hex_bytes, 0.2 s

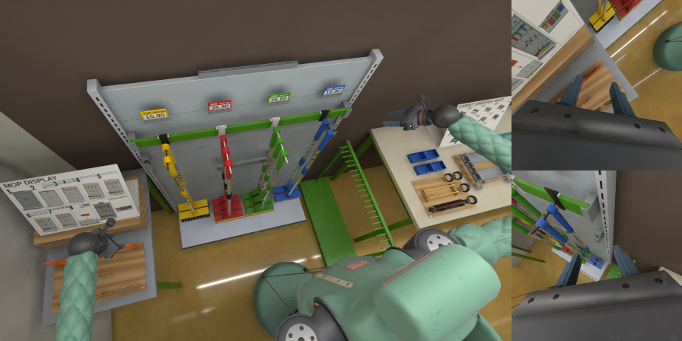R 681 884 682, -58 70 42, 59 0 81, 60. L -461 1096 162, 5 97 22, 78 10 -62, 50. Base. Camera 1355, 8 91 41, 100 -9 0

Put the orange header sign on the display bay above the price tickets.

80080080080080080074D7167D88C27897829B78B0800800800
